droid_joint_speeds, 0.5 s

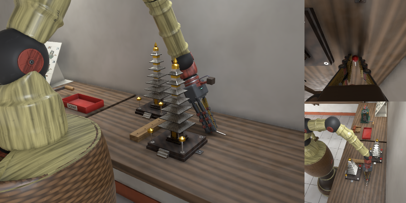R joints 3 38 34 77 -46 39 -56, 653 -157 28, 1 -45 -89, 100 2 0, 21. Torso joints 250. Base. Camera -257 -604 514, 73 59 -35, 61 -79 -5

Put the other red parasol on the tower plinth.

[0.16, -0.22, -0.17, 0.25, 0.60, -0.10, -0.77, 1.00, 0.000, 0.000, 0.000, 0.000]
